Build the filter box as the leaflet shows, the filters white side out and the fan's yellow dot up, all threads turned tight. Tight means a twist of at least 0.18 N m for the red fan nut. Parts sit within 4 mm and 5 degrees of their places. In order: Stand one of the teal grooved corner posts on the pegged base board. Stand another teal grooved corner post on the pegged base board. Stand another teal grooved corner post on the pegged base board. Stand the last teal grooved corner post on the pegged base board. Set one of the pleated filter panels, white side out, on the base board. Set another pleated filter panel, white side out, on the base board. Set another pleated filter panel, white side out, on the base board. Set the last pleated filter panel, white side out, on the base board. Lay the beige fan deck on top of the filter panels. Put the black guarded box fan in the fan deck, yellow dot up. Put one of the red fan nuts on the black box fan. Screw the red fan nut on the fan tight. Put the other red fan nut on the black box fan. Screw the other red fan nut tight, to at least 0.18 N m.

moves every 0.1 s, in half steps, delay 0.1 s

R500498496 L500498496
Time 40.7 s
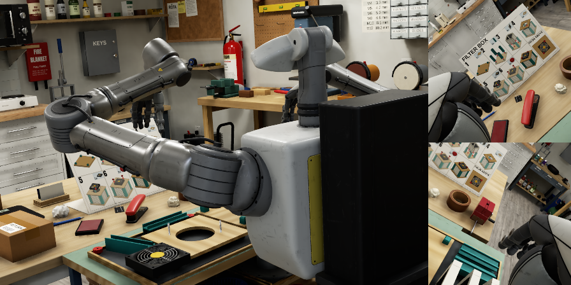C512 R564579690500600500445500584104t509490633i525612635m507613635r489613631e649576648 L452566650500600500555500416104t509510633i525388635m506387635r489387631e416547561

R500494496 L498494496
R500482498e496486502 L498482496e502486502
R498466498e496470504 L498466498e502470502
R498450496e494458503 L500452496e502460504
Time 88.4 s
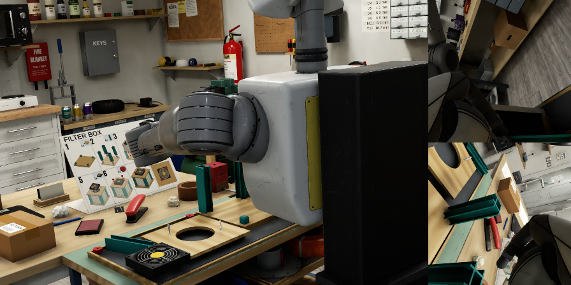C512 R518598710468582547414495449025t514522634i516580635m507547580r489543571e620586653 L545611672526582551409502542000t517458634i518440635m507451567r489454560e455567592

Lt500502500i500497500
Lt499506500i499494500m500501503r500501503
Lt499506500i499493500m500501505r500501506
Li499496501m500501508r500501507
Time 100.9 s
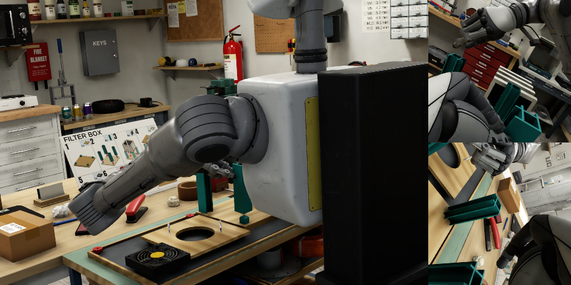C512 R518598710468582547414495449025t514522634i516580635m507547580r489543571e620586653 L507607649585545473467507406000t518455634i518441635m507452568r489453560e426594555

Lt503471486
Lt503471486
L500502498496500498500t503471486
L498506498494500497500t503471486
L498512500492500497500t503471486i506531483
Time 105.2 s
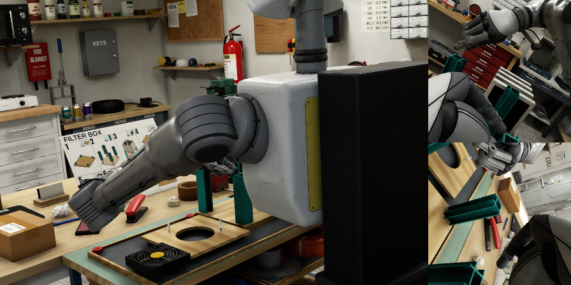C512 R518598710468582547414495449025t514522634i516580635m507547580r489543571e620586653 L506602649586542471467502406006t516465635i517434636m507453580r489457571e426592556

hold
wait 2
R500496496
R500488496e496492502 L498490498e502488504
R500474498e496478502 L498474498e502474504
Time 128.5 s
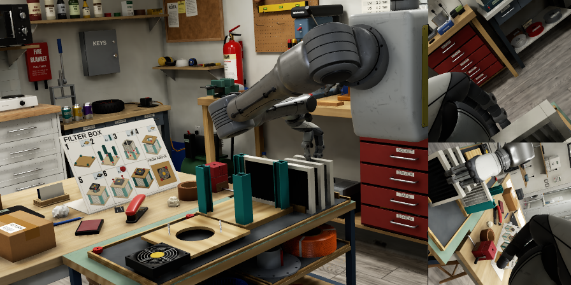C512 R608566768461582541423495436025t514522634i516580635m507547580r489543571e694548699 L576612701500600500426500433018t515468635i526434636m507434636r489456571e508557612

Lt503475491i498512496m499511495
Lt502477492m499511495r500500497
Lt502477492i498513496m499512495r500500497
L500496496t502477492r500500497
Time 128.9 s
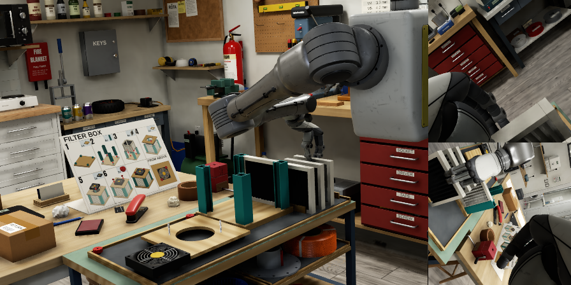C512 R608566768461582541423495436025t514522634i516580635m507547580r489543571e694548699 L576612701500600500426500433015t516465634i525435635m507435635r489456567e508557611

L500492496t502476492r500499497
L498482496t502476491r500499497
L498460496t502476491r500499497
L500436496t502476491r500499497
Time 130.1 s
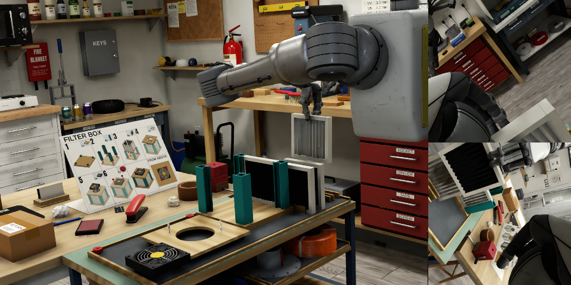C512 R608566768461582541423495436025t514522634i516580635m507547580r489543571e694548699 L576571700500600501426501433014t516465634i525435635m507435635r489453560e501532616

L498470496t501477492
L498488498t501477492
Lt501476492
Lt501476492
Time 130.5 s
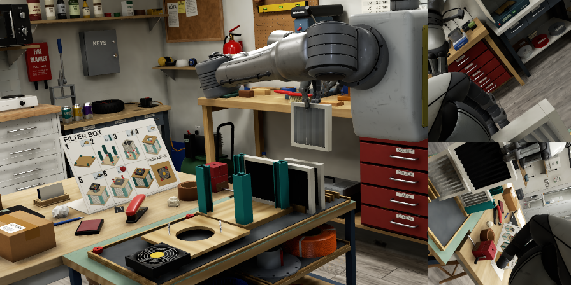C512 R608566768461582541423495436025t514522634i516580635m507547580r489543571e694548699 L576566700500600500426500433014t516466634i525435635m507435635r489453560e501530617

L498498496t501476492
L487498489t501476491
L472498481t500476491
L446498471t500476491
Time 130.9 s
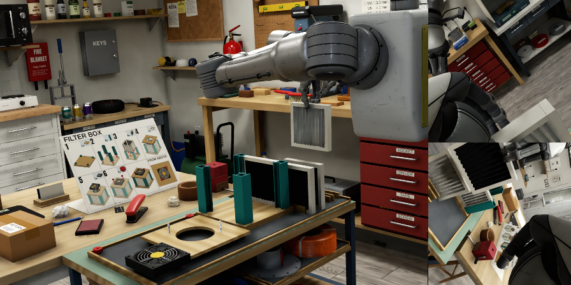C512 R608566768461582541423495436025t514522634i516580635m507547580r489543571e694548699 L574566699500600500426500433014t516466634i525435635m507435635r489453560e499531615

L425500463500502498500t500477491
L410500456t500477491
L402500451t500477491
L398500449t500477492
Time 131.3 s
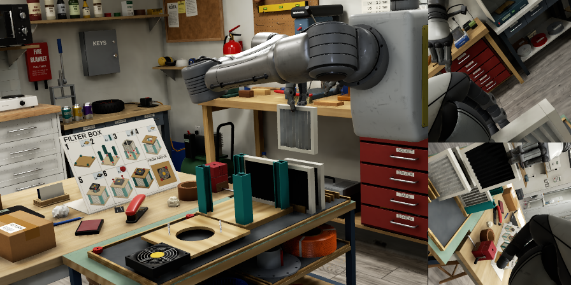C512 R608566768461582541423495436025t514522634i516580635m507547580r489543571e694548699 L558566692501600501425501434014t516466634i525435635m507435635r489453560e487532603

L396500448500500498500t500477492
L396500448t500477492
L396500448t500477492
L396500450498502500500t500477492e462492432
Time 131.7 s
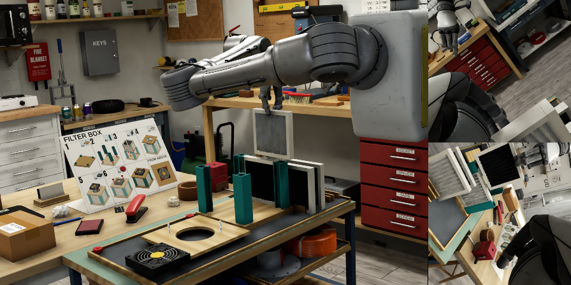C512 R608566768461582541423495436025t514522634i516580635m507547580r489543571e695548699 L537567682502600502425503434014t516466634i525435635m507435635r489453560e477534587

L396500450t500477492e466490433
L396502450t500477492e470492433
L400502451498500498500t499477492
L406504453t499477492
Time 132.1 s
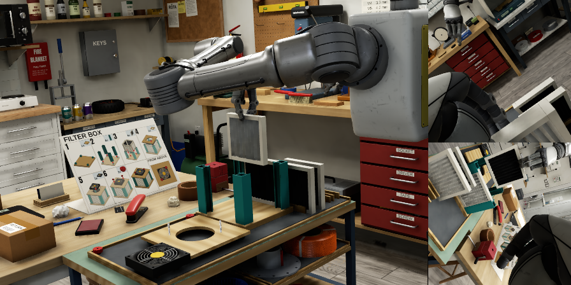C512 R608566768461582541423495436025t514522634i516580635m507547580r489543571e694548699 L515567672502600501425503434014t516466634i525435635m507435635r489453560e470532572

L415504458t499477492
L437502468t499476492
L460500476t499476492
L481500488t499476492
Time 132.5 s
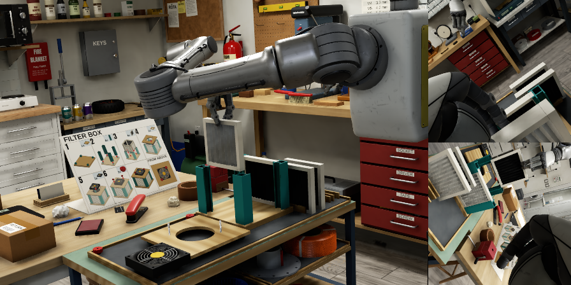C512 R608566768461582541423495436025t514522634i516580635m507547580r489543571e694548699 L500568665504600501425503434014t516466634i525435635m507435635r489453560e467532564

L494498495t499477491
Lt499476491
L500498496t499477491
Lt499477492
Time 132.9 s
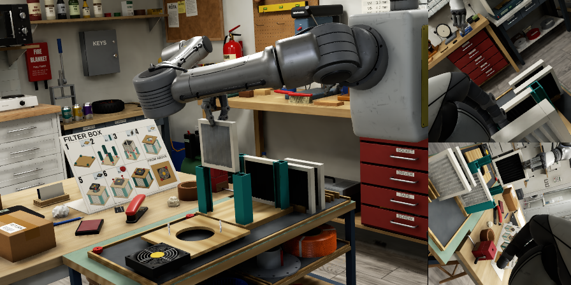C512 R608566768461582541423495436025t514522634i516580635m507547580r489543571e694548699 L498568665503600500425503434014t516466634i525435635m507435635r489453560e467532564

Lt499477492
Lt499477492
Lt499477492
L500502496t498477492
L500506496t498477492
L501510494t498477491
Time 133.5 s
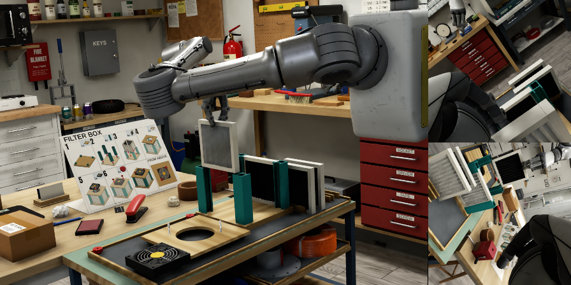C512 R608566768461582541423495436025t514522634i516580635m507547580r489543571e694548699 L498569664503600500425502434014t516466634i525435635m507435635r489453560e467532564

L500514496t498477491
L500516496t498477492
L500514498t498477492
L500508496t498477492
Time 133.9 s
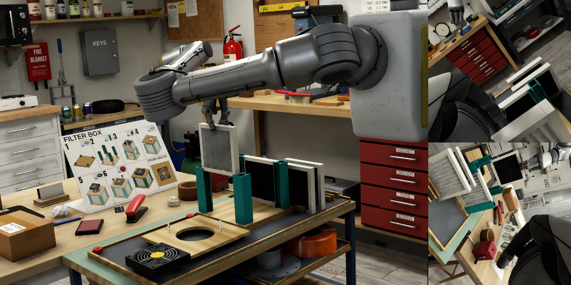C512 R608566768461582541423495436025t514522634i516580635m507547580r489543571e694548699 L498572664503600500425503434014t516466634i525435635m507435635r489453560e468534563

L500502496502500500500t498477492
Lt498477492
Lt498477492
Lt498477492
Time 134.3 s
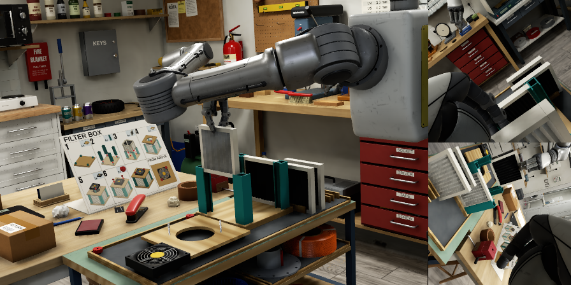C512 R608566768461582541423495436025t514522634i516580635m507547580r489543571e694548699 L498573664503600501425503434014t516466634i525435635m507435635r489453560e468535563

L500506498t498477492
L500520498t497477492
L500540496t497477492
L500562496t497477492
L500576496t497477491
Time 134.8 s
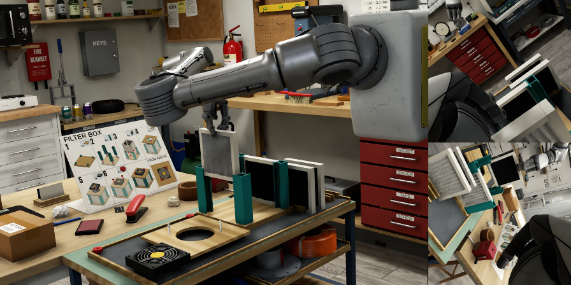C512 R608566768461582541423495436025t514522634i516580635m507547580r489543571e694548699 L498579664503600501425503434014t516466634i525435635m507435635r489453560e468539563

L500580496t497477491e512540505
L500580498t497477492e512536503
L500580498t497477492
L500572496t497477492
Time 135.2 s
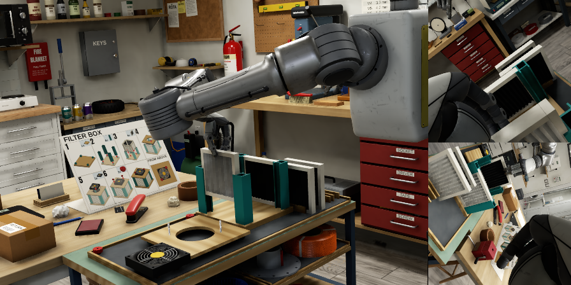C512 R608566768461582541423495436025t514522634i516580635m507547580r489543571e694548699 L498596664504600501425503434014t516466634i525435635m507435635r489453560e471547562

L500556496t497477492
L500538496t497477492
L500524496t497477492
L500510498t497477492
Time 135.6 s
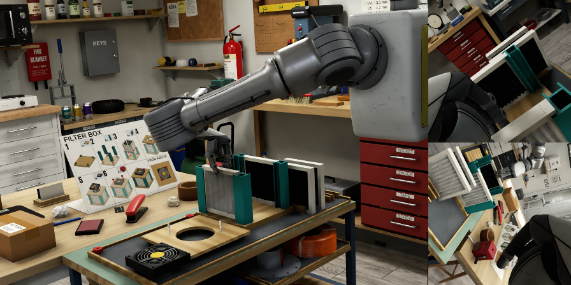C512 R608566768461582541423495436025t514522634i516580635m507547580r489543571e694548699 L498607664503600501425503434014t516466634i525435635m507435635r489453560e473552562

L500502498t496477492
Lt496477492
Lt496477492i499512496
Lt496477492
Lt498488497i499506498m500506498
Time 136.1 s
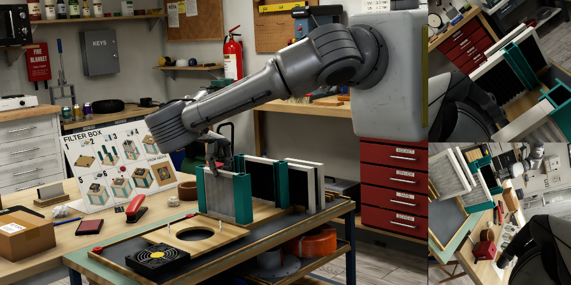C512 R608566768461582541423495436025t514522634i516580635m507547580r489543571e694548699 L498608664503600501425503434015t516467634i526435635m507435635r489453560e473552562

Lt500499500i499500500m500501500
Lt500501500i499499500m500499500
hold
Li500499500m500499500
Lt500501500i500499500m500499500
Lt499504500i500495500m500495500
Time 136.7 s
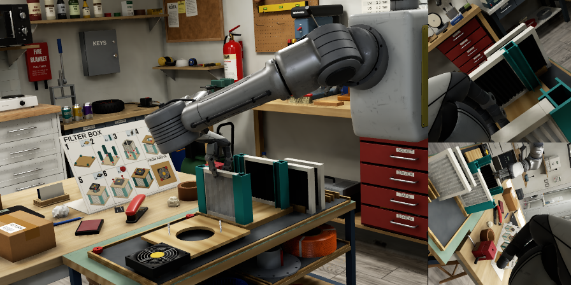C512 R608566768461582541423495436025t514522634i516580635m507547580r489543571e694548699 L498608664503600501425503434019t516468634i525433636m507433635r489453560e473552562

Lt499507500i500492500m500491500r500502505
Lt499504500i500494500m500494500r500503507
Lt500501500r500502508
Lr500501506
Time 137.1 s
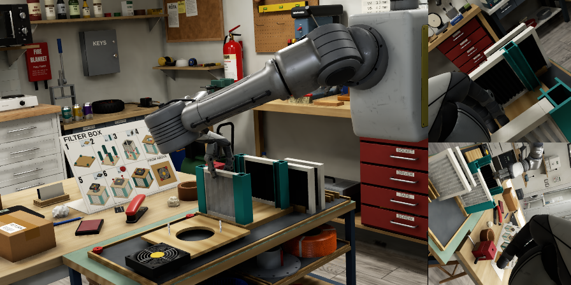C512 R608566768461582541423495436025t514522634i516580635m507547580r489543571e694548699 L498608664503600501425503434032t515474634i525426636m507426635r489456566e473552562

hold
L500494496r500500502
L500484496
L506468499
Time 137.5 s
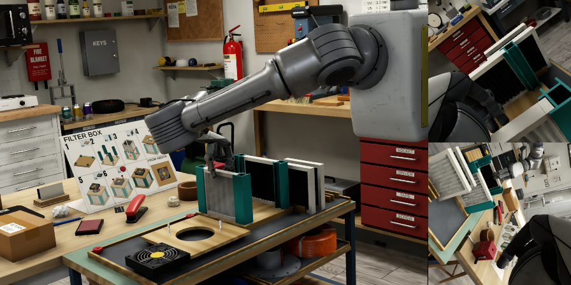C512 R608566768461582541423495436025t514522634i516580635m507547580r489543571e694548699 L498607664503600501425503434031t515473634i525426636m507426635r489457571e473552562

L514452503
L531450511t500498500i500502500m500501500
L556460521t500494499i500504499m500503499r500500499
L582478530t500499500i500501500m500501500r500500501
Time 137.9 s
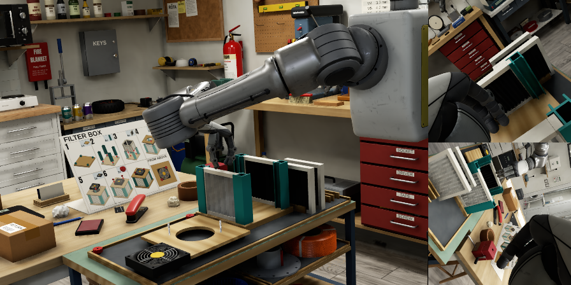C512 R608566768461582541423496436025t514522634i516580635m507547580r489543571e694548699 L503599666503600501425503434029t515472634i525427636m507426635r489456571e472549565

L599492537500500502500
L605500540
L607504540e532512567
L607504540
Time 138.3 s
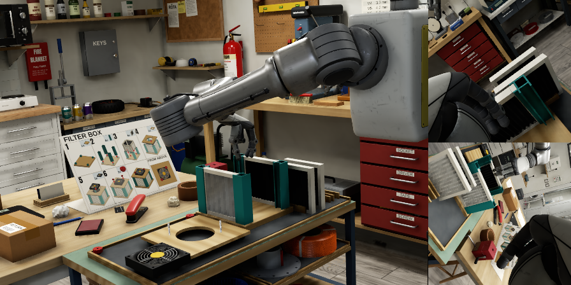C512 R608566768461582541423495436025t514522634i516580635m507547580r489543571e694548699 L523598674502600500425502434028t515471634i525427636m507427635r489456572e477551577

L607504540500498502500
L607506540
L607506540
L603508538502500500500
